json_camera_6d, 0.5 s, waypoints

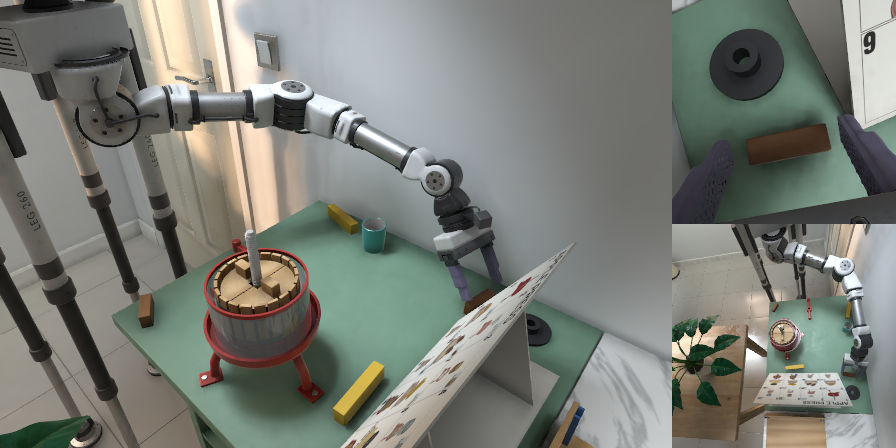R 282 119 870, 36 93 5, -81 34 -47, 78. Base. Camera 646, -2 -83 -55
{"arm": {"position": [0.282, 0.119, 0.870], "rotation": [0.461, -0.124, -0.879, -0.813, 0.338, -0.474], "gripper": 0.078}, "base": [0.000, 0.000, 0.000]}

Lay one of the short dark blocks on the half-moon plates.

{"arm": {"position": [0.287, 0.146, 0.881], "rotation": [0.460, -0.125, -0.879, -0.812, 0.340, -0.474], "gripper": 0.078}, "base": [0.000, 0.000, 0.000]}
